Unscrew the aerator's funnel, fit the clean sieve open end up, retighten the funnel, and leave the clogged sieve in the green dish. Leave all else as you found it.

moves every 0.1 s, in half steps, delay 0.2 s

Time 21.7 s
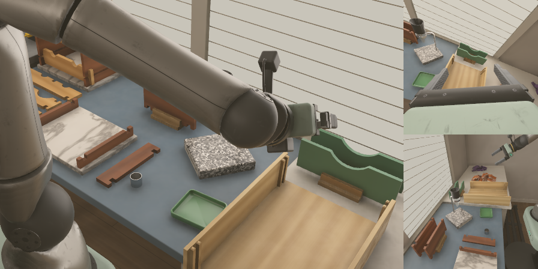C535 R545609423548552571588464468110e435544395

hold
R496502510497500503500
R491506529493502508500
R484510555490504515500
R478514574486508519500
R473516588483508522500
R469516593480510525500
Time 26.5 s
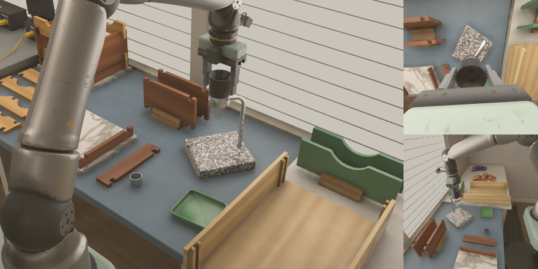C535 R516645515500600500581500441058e455564452

R499500502500484500490
R499500502500454500490
R499500502500426500500
R500500500500406500500
R500500500500394500500
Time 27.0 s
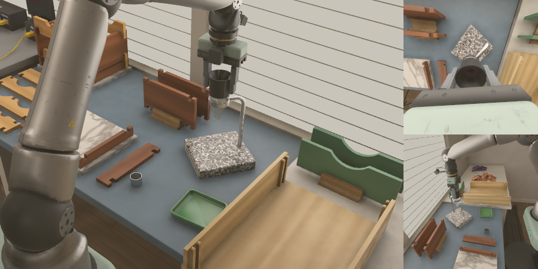C535 R516645515500600500592500462058e456564451

R500500500500392500500
R500500500500392500500
R500500500500392500500
R500500500500392500500
R500500500500392500500
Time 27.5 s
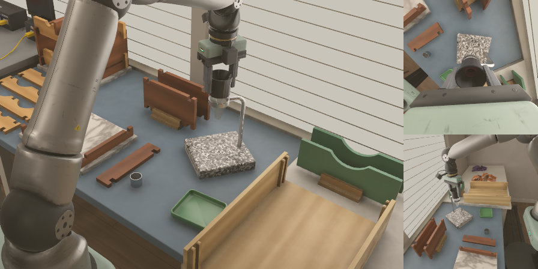C535 R516645515500600500581500558058e461562447

R500500500500392500500
R500500503500392500500
R500500503500392500500
R500500503500392500500
R500500503500392500500
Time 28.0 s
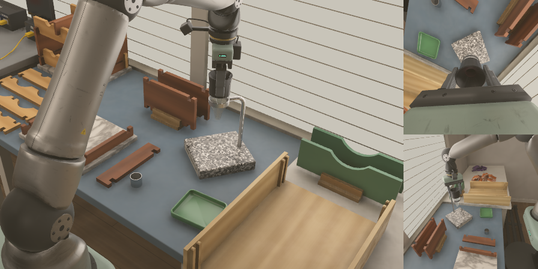C535 R516644515500600500491500600058e465562444

R500500503500390500500
R500500503500392500500
R500500503500392500500
R500500503500392500500
R500500503500392500500
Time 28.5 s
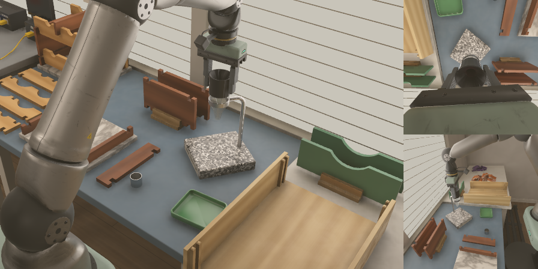C535 R516644515500600500409500542058e470562440

R500500503500390500500
R500500503500392500500
R499500502500392500500
R499500502500392500500
R499500502500392500500
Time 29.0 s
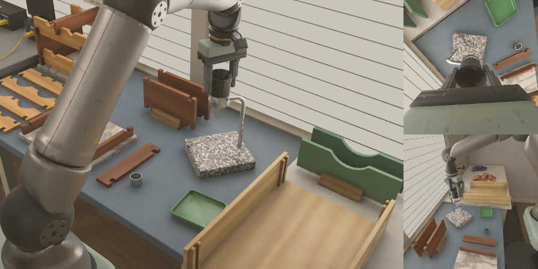C535 R516644515500600500418500443058e476562437

R499500502500392500500
R499500502500392500500
R499500502500392500500
R499500502500390500500
R499500502500390500500
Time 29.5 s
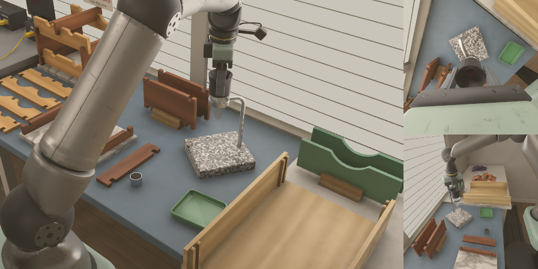C535 R516644515500600500508500400058e481564434

R499500502500400500500
R499500502500416500500e525512490
R499500502500442500500
R499500502500474500500
hold
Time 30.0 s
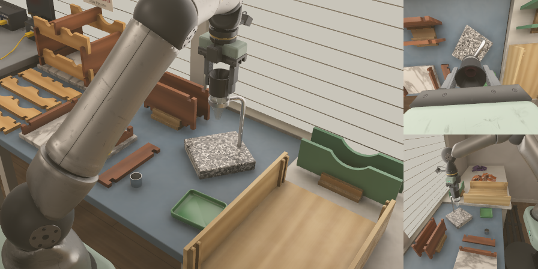C535 R516644515500600500586500449058e489567430

hold
R499500502500500500514
hold
hold
hold
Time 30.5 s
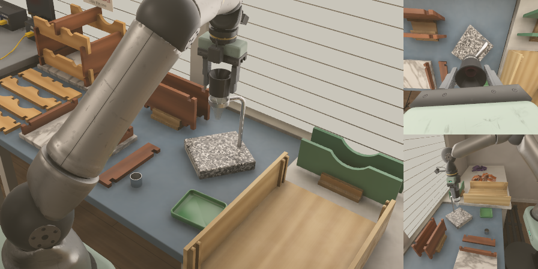C535 R516644515500600500588500452072e489567430

R500500500500506500500
R500500500500532500500
R500500500500562500500
R501500498500586500500
R501500498500600500500
